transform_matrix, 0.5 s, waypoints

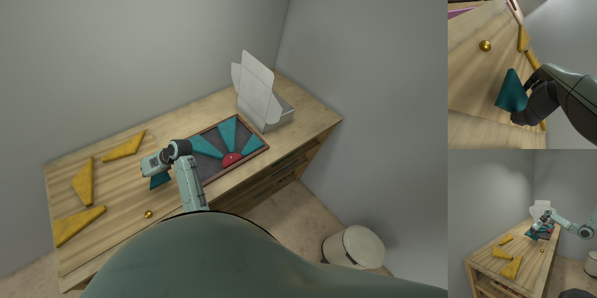R 587 152 87, 42 3 -91, -7 100 0, 39, tips 20 16 149, 20 95 150, 8 53 79, -13 49 70. Base. Camera 100 -19 857, 56 -15 -82, -27 -96 0
matrix: -0.905 -0.069 0.420 0.587 -0.062 0.998 0.031 0.152 -0.421 0.002 -0.907 0.087; gripper: 0.039; thumb: 0.020 0.016 0.149; index: 0.020 0.095 0.150; middle: 0.008 0.053 0.079; ring: -0.013 0.049 0.070
base: 0.000 0.000 0.000

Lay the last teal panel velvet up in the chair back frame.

matrix: -0.771 0.524 0.362 0.607 0.474 0.852 -0.222 0.068 -0.425 0.000 -0.905 0.086; gripper: 0.024; thumb: 0.021 0.030 0.148; index: 0.021 0.082 0.149; middle: 0.008 0.054 0.076; ring: -0.013 0.052 0.068
